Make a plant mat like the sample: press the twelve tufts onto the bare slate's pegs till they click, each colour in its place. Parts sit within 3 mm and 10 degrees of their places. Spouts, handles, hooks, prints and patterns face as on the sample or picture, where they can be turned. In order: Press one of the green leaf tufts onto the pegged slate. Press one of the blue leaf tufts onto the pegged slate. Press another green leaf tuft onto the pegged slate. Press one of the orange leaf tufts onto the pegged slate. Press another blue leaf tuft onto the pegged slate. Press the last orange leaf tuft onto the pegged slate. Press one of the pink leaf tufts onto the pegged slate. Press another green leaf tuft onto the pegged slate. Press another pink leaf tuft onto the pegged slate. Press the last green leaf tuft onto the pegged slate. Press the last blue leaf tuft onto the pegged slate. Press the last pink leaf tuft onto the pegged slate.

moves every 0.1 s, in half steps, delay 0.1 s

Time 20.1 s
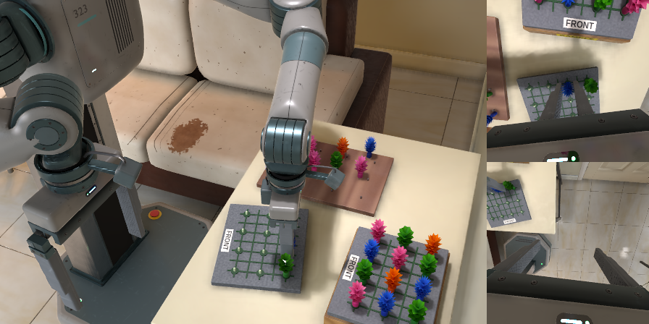C542 R443652368500600500453500412128e362608359 L509709420500600500485500401026e517624503

hold
hold
L499526503
L499532503
L498534504
hold
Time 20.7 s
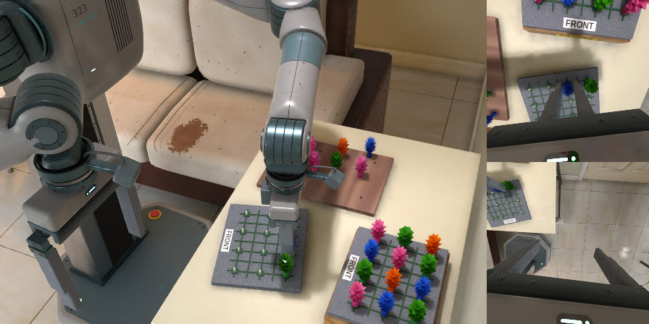C542 R443652368500600500453500412128e362608359 L509709420500600500485500401026e517625503

hold
hold
hold
L498516504
L498502504500500500510
L498500504
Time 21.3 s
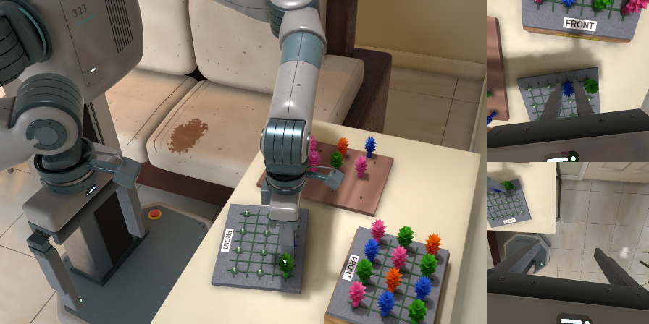C542 R443652367500600500453500412128e363608359 L509709420500600500485500401026e517625503

hold
L498488504
L498488504
L499480503
L499466503
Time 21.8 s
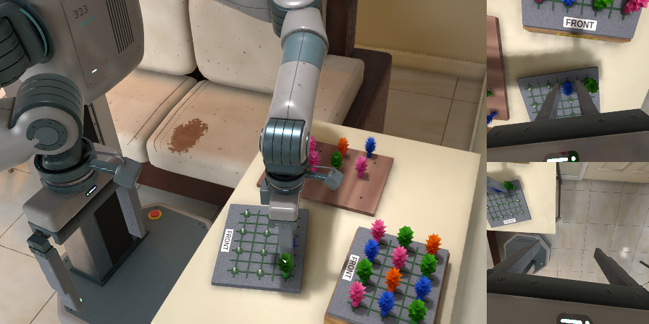C542 R443652367500600500453500412128e362608359 L509709420500600500485500401036e517624503

L500436504
L501414516
L506418551500498500500
L510440588500496500506
L516468620
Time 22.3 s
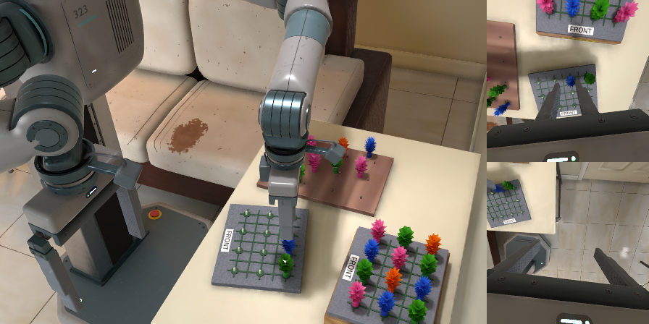C542 R443652367500600500453500412128e362608359 L509696424501600500486500401036e520617506

L519486632501494502500e561480613
L518496638501494502500e557484620
L518500638501492502500
L517502636501492502500
L517502629501492502500
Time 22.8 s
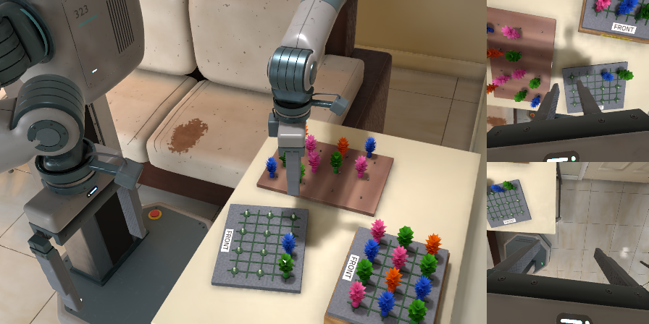C542 R443652367500600500453500412128e362609359 L514693451501600499490499400042e533611530

L516510615
L512518594501496502500
L507524564
L503524538
L500516519
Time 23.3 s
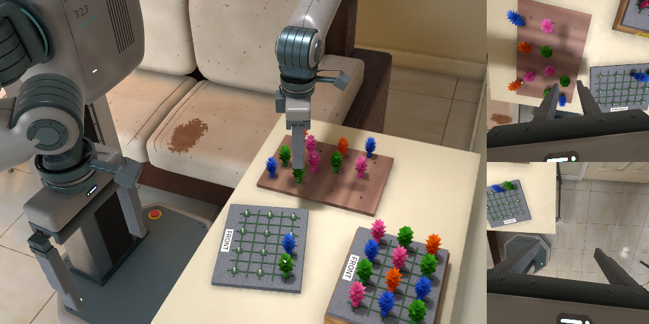C542 R443652367500600500453500412128e362609359 L517696471500600499494499400042e539612551

hold
hold
hold
L498512501
L498526501
L498548501
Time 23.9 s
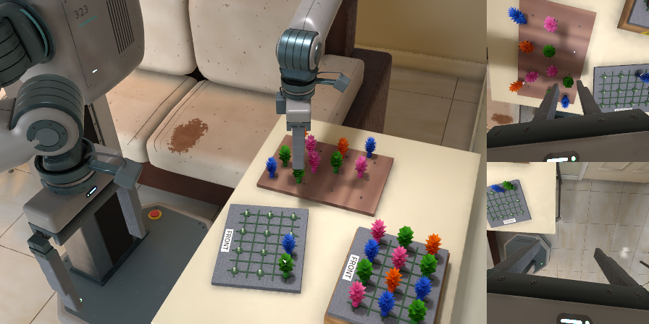C542 R443652367500600500453500412128e362609359 L517698472500600500494500400042e540614553

L501558502e498534489
L499554503e498532489
L499540503e498518489
Le498516494
L499508503
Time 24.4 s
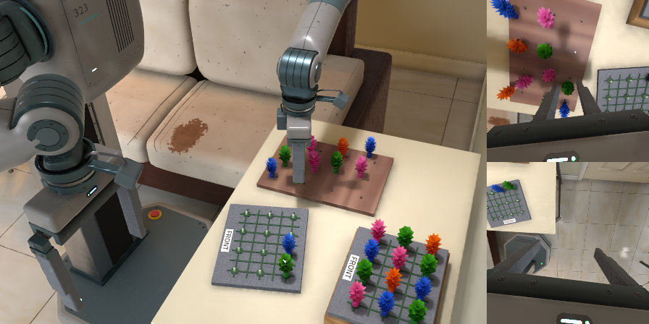C542 R443652367500600500453500412128e362608359 L517708472500600500494500400042e539619551

hold
L499500503500500500460
L499500503500500500460
L499498503500500500473
hold
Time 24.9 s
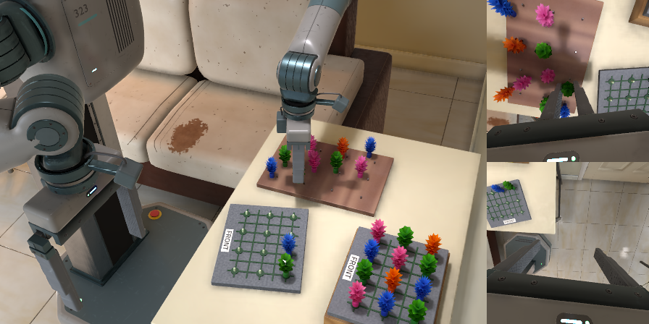C542 R443652367500600500453500412128e362608359 L517710472500600500494500400026e539620551

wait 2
L499484503
L499466503
L500432500
L498408494
L493402467500502500500
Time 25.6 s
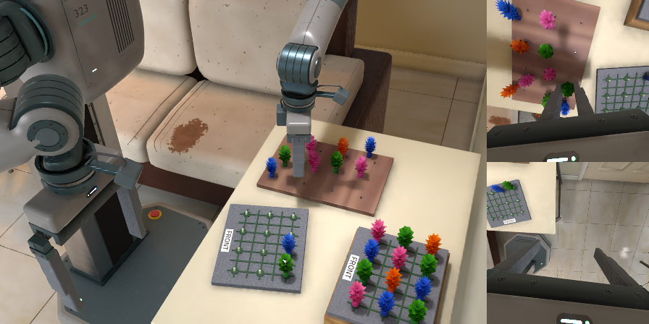C542 R443652367500600500453500412128e362608359 L517703472500600500494500400026e540618552

L487414435502504499500
L482444400502506499500e475468400
L480472378500508500500
L480490371500510500500
L479498373497510499500
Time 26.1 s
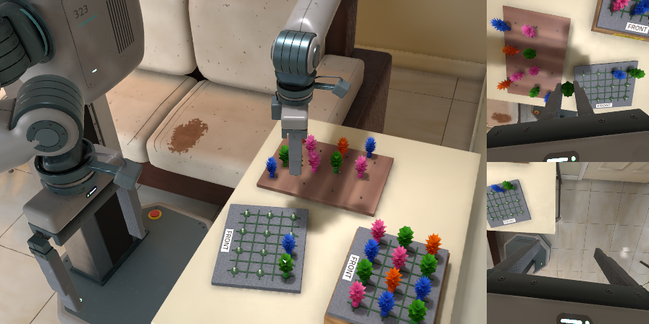C542 R443652367500600500453500412128e362609359 L514690454500600501490501401026e536609538

L482506389
L485510408497504499500
L489516438
L494518464497502499500
L498514485
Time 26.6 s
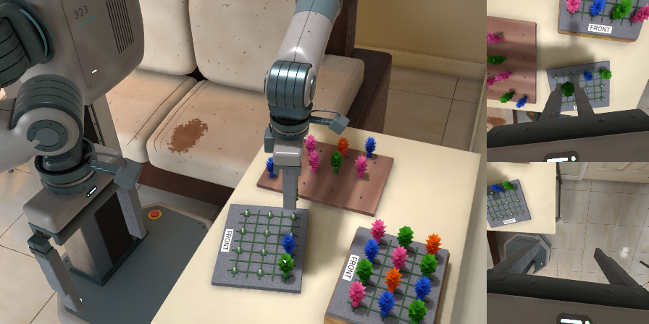C542 R443652367500600500453500412128e362609359 L511692434499600501486501401026e527612517

L500508496
hold
hold
hold
L499512503
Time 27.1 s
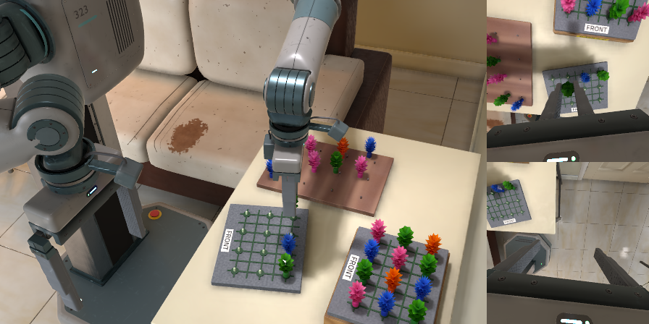C542 R443652367500600500453500412128e362609359 L511693432500600500485500401026e526613516

L498526504
L498544504
L498554504
L498552501
L498544501
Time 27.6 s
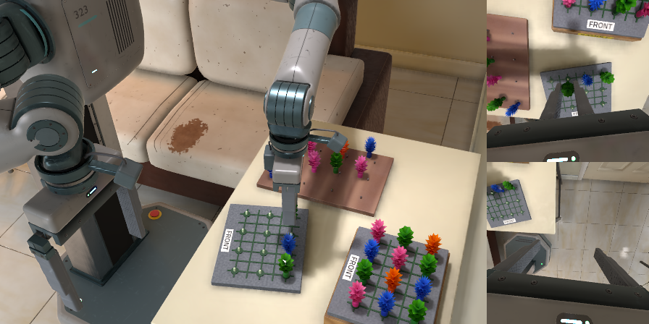C542 R443652367500600500453500412128e362609359 L511701432500600500485500401026e526617515

L499534503
L499526503
L499518503
L499514503
L499514503
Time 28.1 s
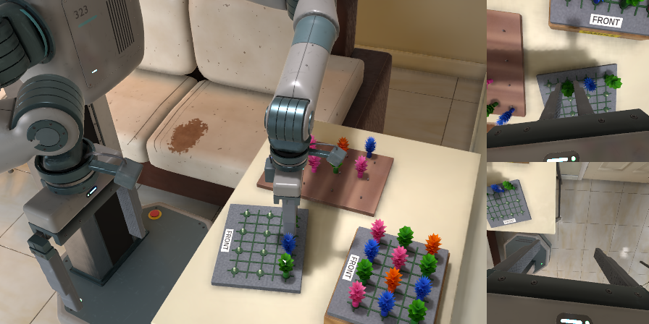C542 R443652367500600500453500412128e362609359 L511708432500600500485500401026e525622515

L499514503
L499516503
L499520503
L499526503
L499532503
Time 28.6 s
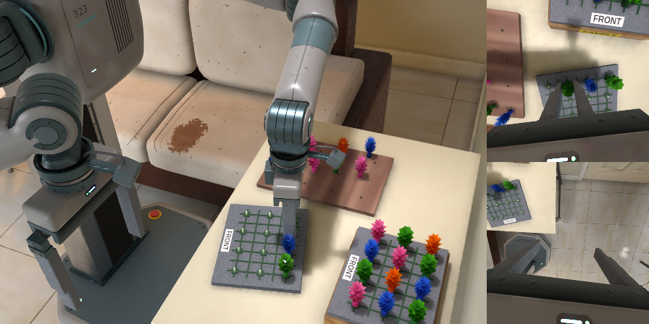C542 R443652368500600500453500412128e362609359 L511709432500600500485500401026e525623514

hold
hold
hold
L499540503
L498544504
L498546504
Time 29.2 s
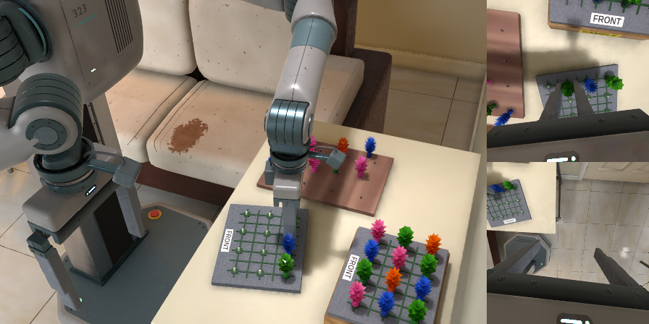C542 R443652368500600500453500412128e363609359 L511709432500600500485500401026e525623514

hold
L499544503
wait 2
L499522503500500500500
L499504503500500500510
L499500503
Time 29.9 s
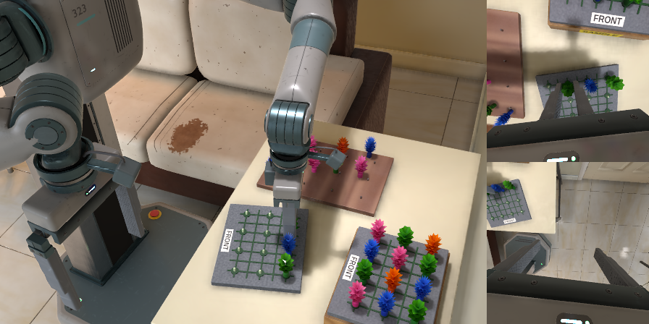C542 R443652368500600500453500412128e363609359 L511709432500600500485500401026e525624514

L498498504
L496486505
L496486505
L498480504
L499464503
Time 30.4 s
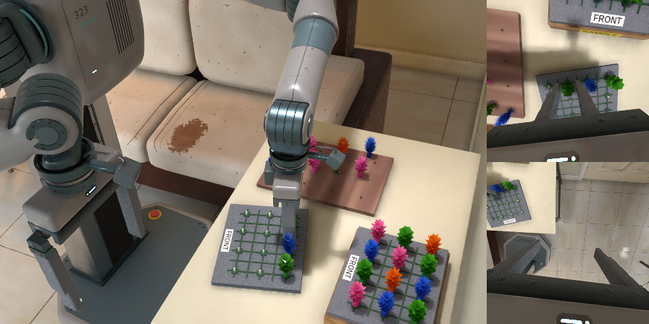C542 R443652367500600500453500412128e362609359 L511709432500600500485500401036e525623514

L504434507
L509412518
L525418551e525448548
L542444585e538458580
L558472610
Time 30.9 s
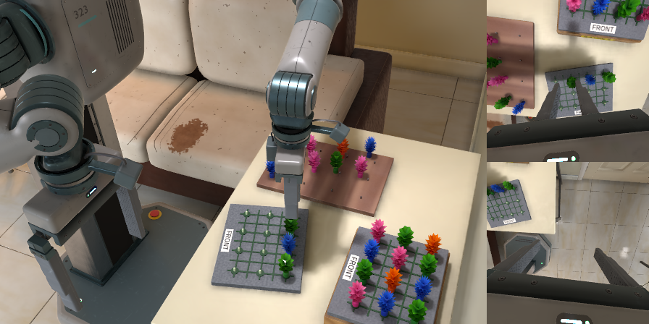C542 R443652367500600500453500412128e362608359 L513695436500600500485500401036e527615518

L563490623
L564496625
L564498625
L564500625
L564500625
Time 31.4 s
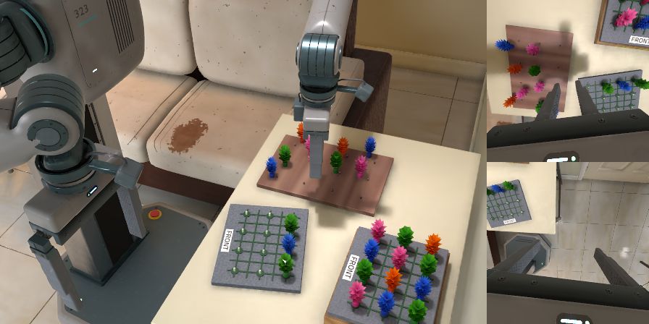C542 R443652367500600500453500412128e362608359 L527693461500600499485499401036e537611542

L563500623e515498614
L563502619e509496608
L554508605
L545514587
L530520559
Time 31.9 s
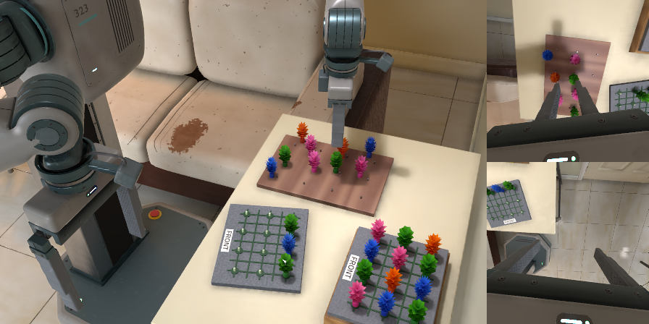C542 R443652367500600500453500412128e362608359 L540694485500600499485499401036e541611567

L516524537
L506518517
hold
hold
hold
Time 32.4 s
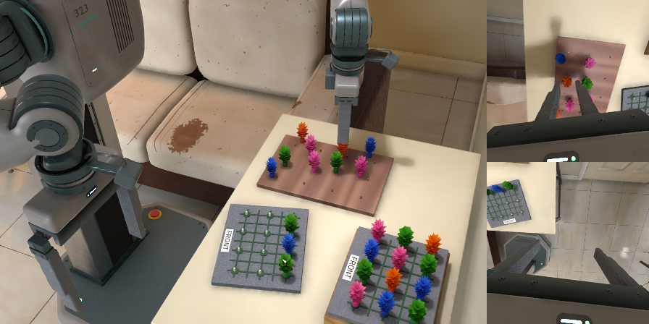C542 R443652367500600500453500412128e362608359 L544698491500600500485500401036e541613575

L500512504
L500528504
L500548504
L499558503
L499554503
L499540503
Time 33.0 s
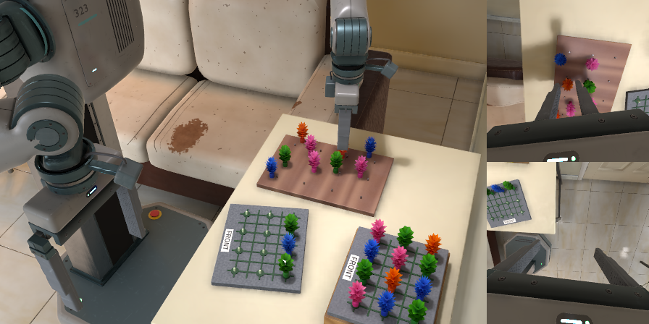C542 R443652367500600500453500412128e362608359 L544704491500600500485500401036e541617574

L499522503
hold
hold
L499498503500500500464
hold
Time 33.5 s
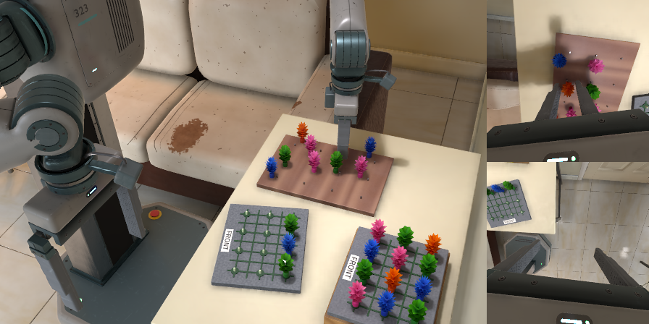C542 R443652367500600500453500412128e362608359 L544710491500600500485500401036e541620574

hold
hold
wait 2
L498482501
L498462501
L497426499
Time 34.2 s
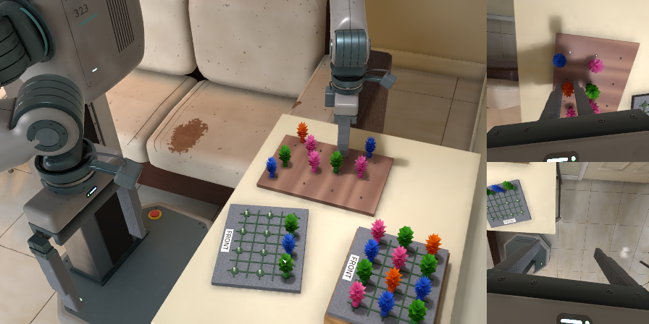C542 R443652367500600500453500412128e362608359 L544709491500600500485500401026e541620574

L494402494e499442498
L476402466
L454420434
L435452404
L426476390
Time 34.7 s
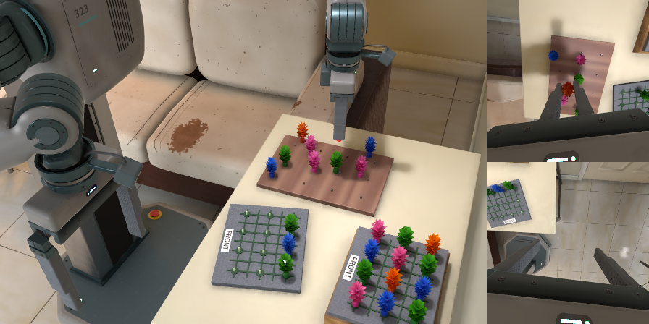C542 R443652368500600500453500412128e362609359 L539691484500600500485500401026e541610570

L422492384
L421498382
L419500383
L421500386e469500375
L432504399e467506388
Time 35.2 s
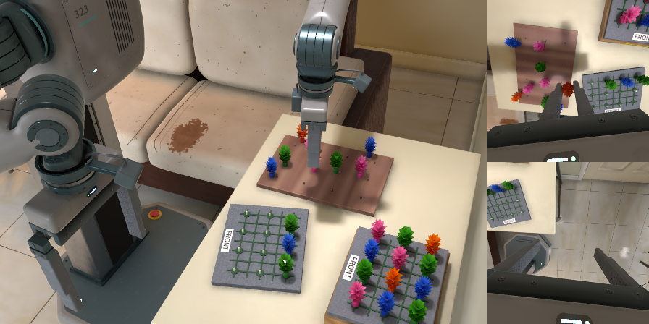C542 R443652367500600500453500412128e362609359 L523690460500600501485501401026e538609545

L444508415e470506410
L459516443
L476518466
L489514486
hold
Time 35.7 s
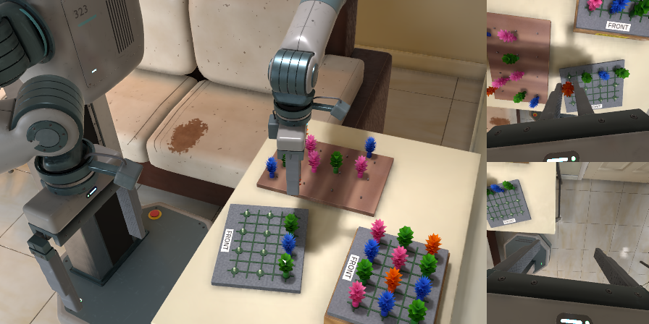C542 R443652367500600500453500412128e362608359 L513693445500600501485501401026e532611527

hold
hold
L498512501
L498528501
L499546503
L499554503
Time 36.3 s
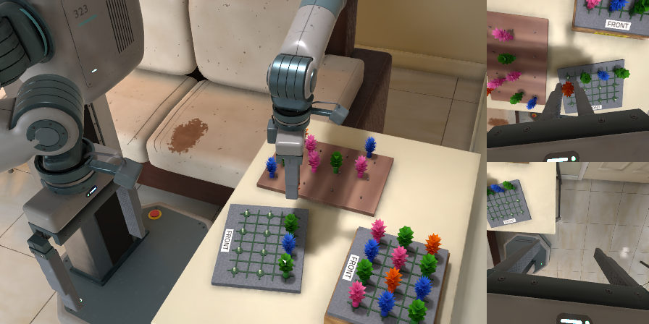C542 R443652367500600500453500412128e362608359 L513695444500600500485500401026e532613526

L499552503
L499544503
L499532503
L499524503
L498520504
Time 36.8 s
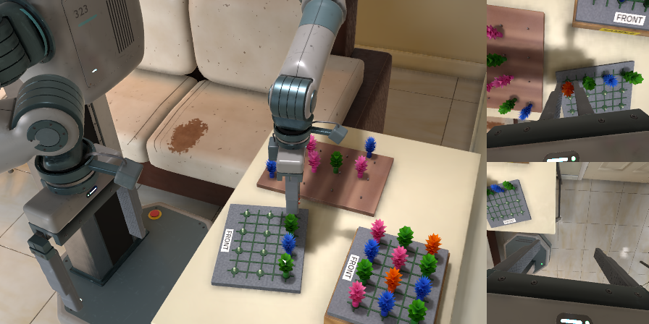C542 R443652367500600500453500412128e362608359 L513705444500600500485500401026e531619525

L499516503
L499514503
L498514501
L498516501
L498520501
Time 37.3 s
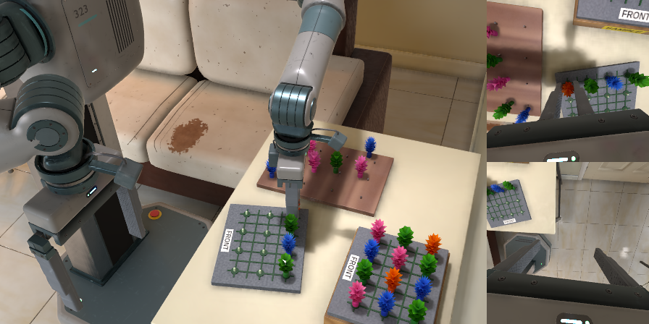C542 R443652367500600500453500412128e362608359 L513709444500600500485500401026e531621525

L498526501
L499532503
hold
hold
hold
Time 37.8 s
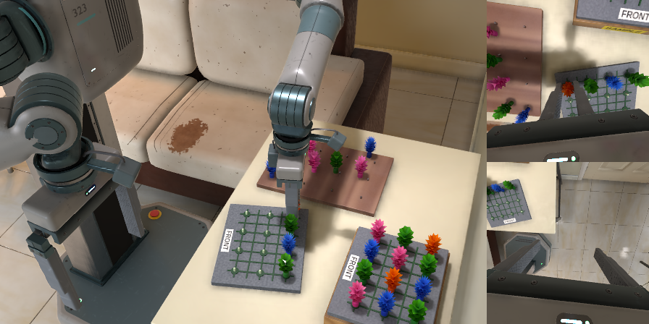C542 R443652368500600500453500412128e362608359 L513709444500600500485500401026e531622525

L499540503
L498546504
hold
hold
hold
L499522503
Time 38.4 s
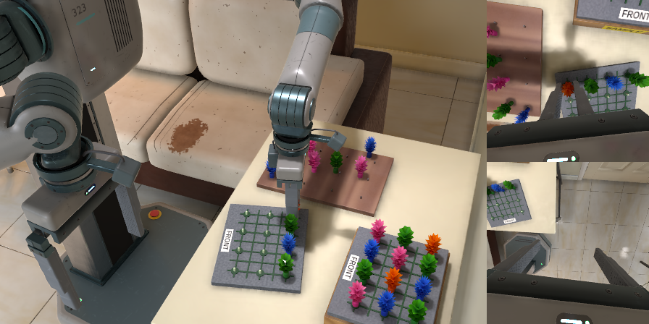C542 R443652368500600500453500412128e363608359 L513709444500600500485500401026e531622525

L499504503500500500510
L499500503
hold
hold
L496488505
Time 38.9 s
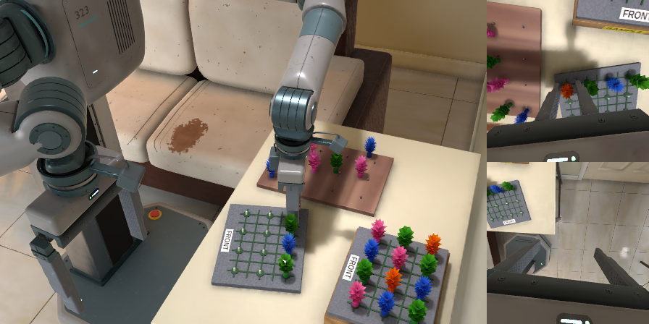C542 R444653367500600500453500412128e362609359 L513710444500600501485501401036e531622525

L498478504
L499462503
L498432508
L493410523500500500506
L481418559500494500500
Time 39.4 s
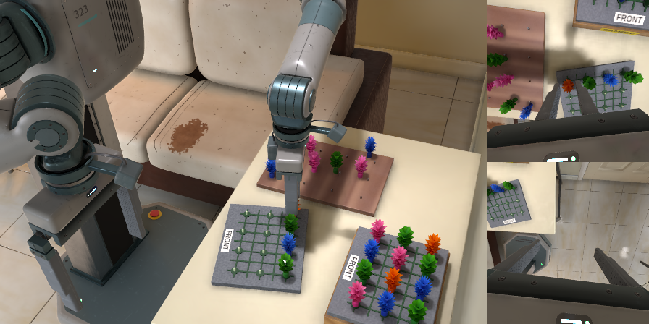C542 R443652367500600500453500412128e362608359 L513702445500600500485500401036e531618526

L467444598500488500500
L458476625500482500500e530470597
Re500496500 L458492633498478501500
L461506622501480502500
L467516601501484502500
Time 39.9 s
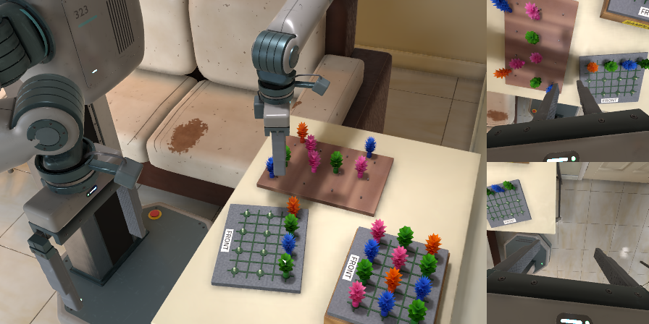C542 R443652367500600500453500412128e362609359 L506693466501600499496499400042e537609541

L475524570501488502500
L484526543
L492518521
hold
L498502504
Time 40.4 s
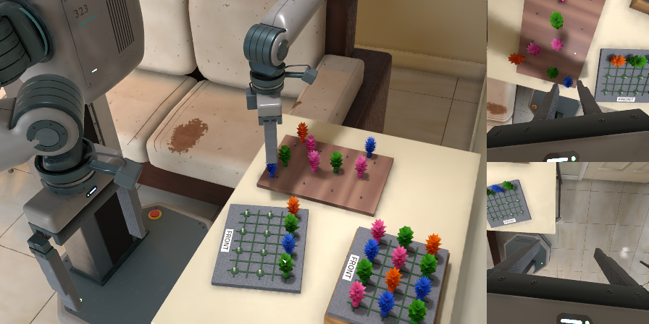C542 R443652367500600500453500412128e362608359 L503698477500600499502499400042e539611552

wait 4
L500500500
hold
hold
hold
L499512503
L497526502
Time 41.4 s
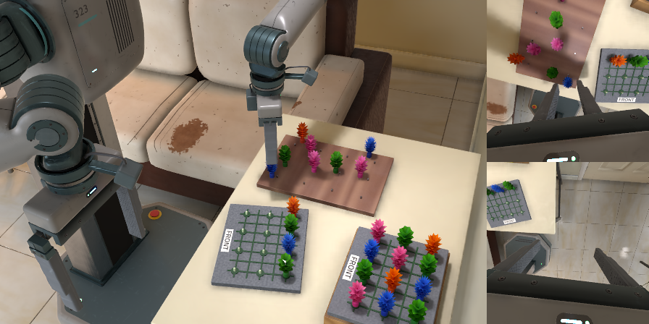C542 R443652367500600500453500412128e362608359 L503698477500600500502500400042e539611552

L497546502
L497558502
L499554503
L499542503500500500500
hold
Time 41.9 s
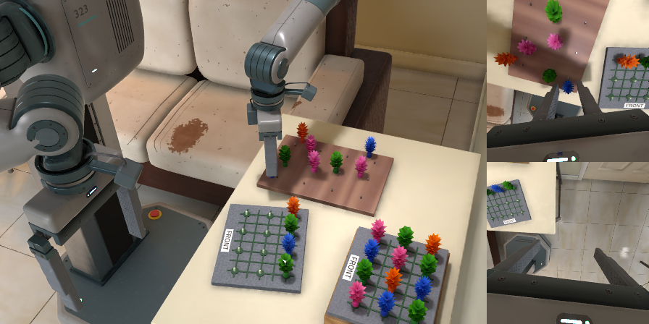C542 R443652367500600500453500412128e362608359 L502708477500600500502500400042e539618551

hold
hold
L499500503500500500460
L499500503500500500460
L499500503500500500463
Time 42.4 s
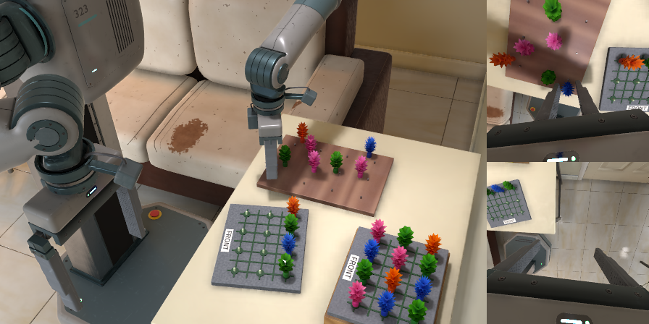C542 R443652367500600500453500412128e362608359 L502710477500600500502500400026e539620550

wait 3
L499482503
L498462501
L499426498
L497402492
L495400458500502500500
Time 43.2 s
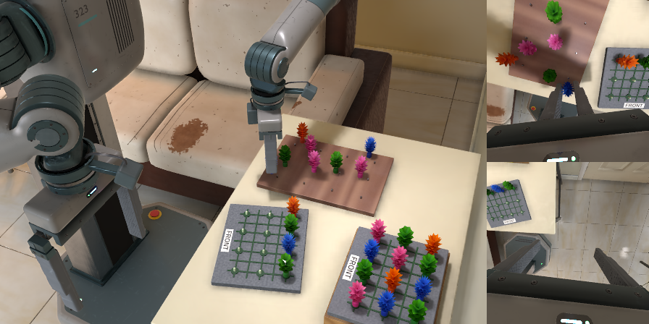C542 R443652367500600500453500412128e362608359 L502705477500600500502500400026e539617551

L492420423500506500500e482450431
L488452387500508500500
L486476369500510500500
L484494361500512500500
L484498359497512499500
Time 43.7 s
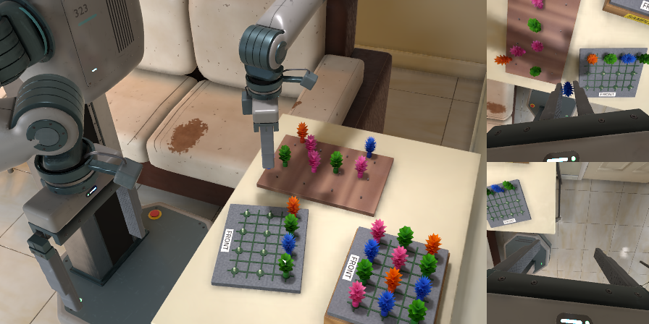C542 R443652367500600500453500412128e362608359 L501690460500600501498501400026e535607536

L485498360497512499500
L485498360497512499500
L486498362497510499500
L488500364496510498500
L487504378496508498500
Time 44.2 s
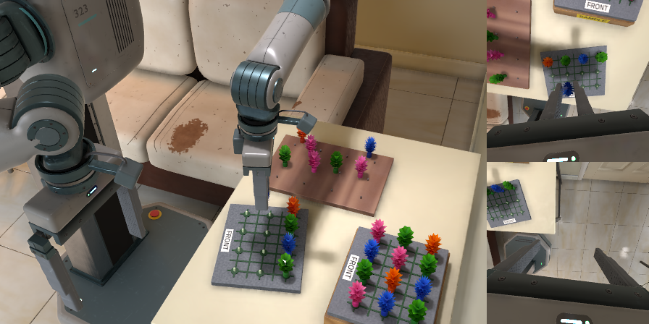C542 R443652367500600500453500412128e362608359 L497690430499600501490501401026e523611511

L490510398498506497500
L493516429499504498500
L497518457
L500514481
L500508496497500499500
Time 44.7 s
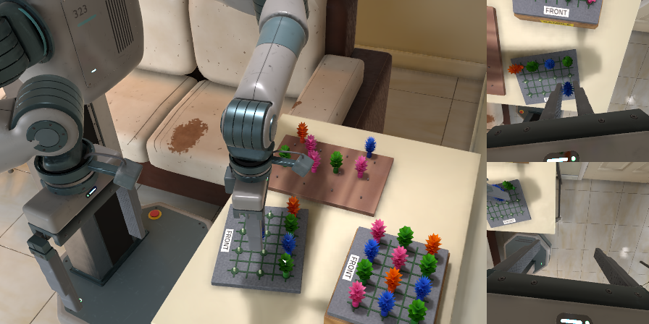C542 R443652367500600500453500412128e362607359 L495692410500600501486501401026e509615493

hold
hold
hold
L500512504
L502526503
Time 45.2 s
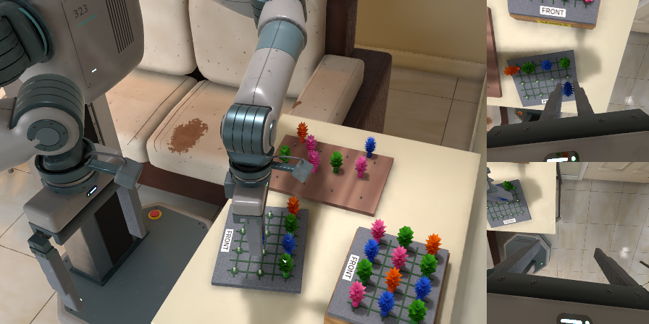C542 R443652367500600500453500412128e362607359 L495693409500600500485500401026e508616493

L500544504
L499552503
L499554503
L499546503
L499534503
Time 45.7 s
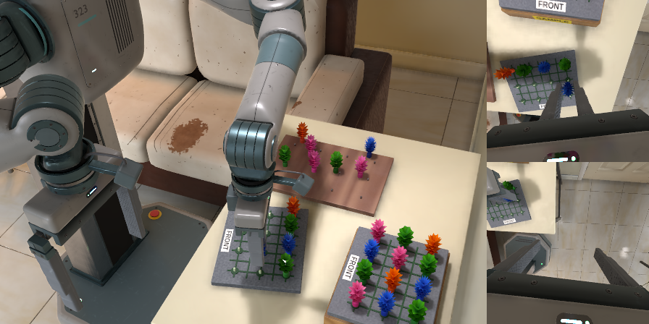C542 R443652367500600500453500412128e362608359 L495702409500600500486500401026e508621493

L499524503
L499516503
L499514503
L498514504
L498516504
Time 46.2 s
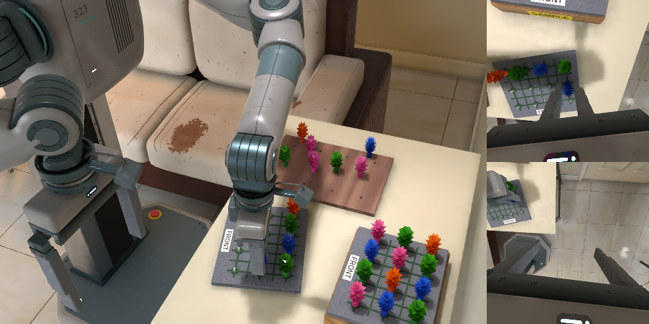C542 R443652367500600500453500412128e362607359 L495708409500600500486500401026e507625492

L499516503
L499522503
L499528503
L499532503
L499534503
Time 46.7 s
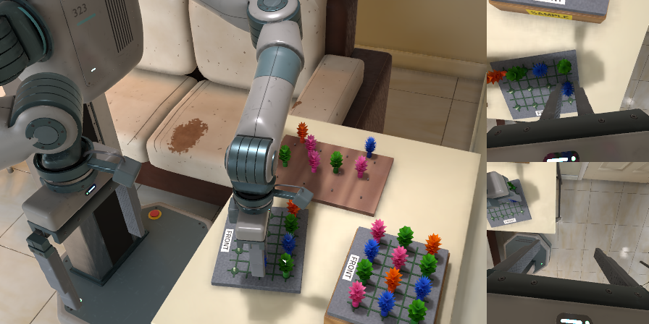C542 R443652368500600500453500412128e362607359 L495709409500600500486500401026e507625492

hold
hold
L499538503
L499544503
hold
L499544503
